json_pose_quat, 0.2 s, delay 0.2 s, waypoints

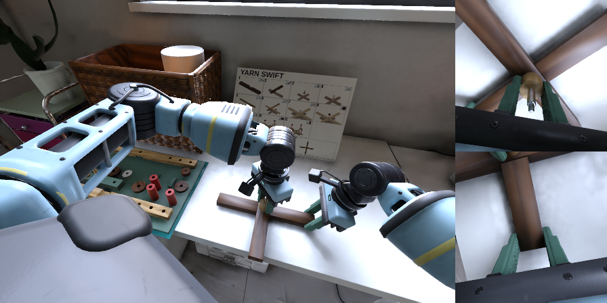R 557 51 18, -15 33 -93, 92 40 0, 35. L 507 166 41, 0 0 -100, 45 89 0, 30. Base. Head 39 41. Camera 202 53 509, 58 48 -66, 64 -77 0
{"right": {"position": [0.557, 0.051, 0.018], "rotation": [0.152, -0.537, -0.824, -0.099], "gripper": 0.035}, "left": {"position": [0.507, 0.166, 0.041], "rotation": [0.001, 0.231, 0.973, 0.000], "gripper": 0.030}, "base": [0.000, 0.000, 0.000], "head": [0.688, 0.722]}

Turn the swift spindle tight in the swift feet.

{"right": {"rotation": [0.153, -0.539, -0.823, -0.098], "gripper": 0.000}, "left": {"position": [0.507, 0.165, 0.040], "rotation": [-0.002, 0.254, 0.967, -0.004], "gripper": 0.042}, "base": [0.000, 0.000, 0.001]}
